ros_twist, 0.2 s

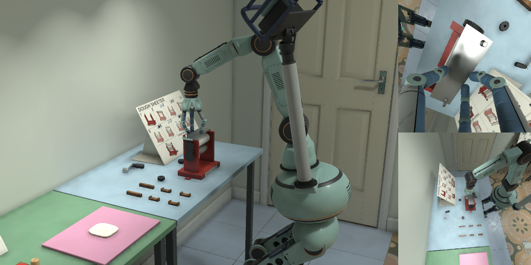R 406 22 192, -3 2 -100, 99 -16 -4, 37, tips 0 -42 148, 15 10 147, -16 10 147. Base. Camera -283 1997 835, 30 -91 -30, -95 -31 -1

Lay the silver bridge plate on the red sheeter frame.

twist: {linear: {x: 0.000, y: 0.000, z: 0.000}, angular: {x: 0.00, y: 0.00, z: 0.00}}
gripper: {position: 0.058}
thumb: {thumb_x: 0.000, thumb_y: -0.189, thumb_z: 0.014}
index: {index_x: 0.035, index_y: 0.069, index_z: 0.009}
middle: {middle_x: -0.036, middle_y: 0.069, middle_z: 0.009}
cmd_vel: {linear: {x: 0.000, y: 0.000}, angular: {z: 0.00}}
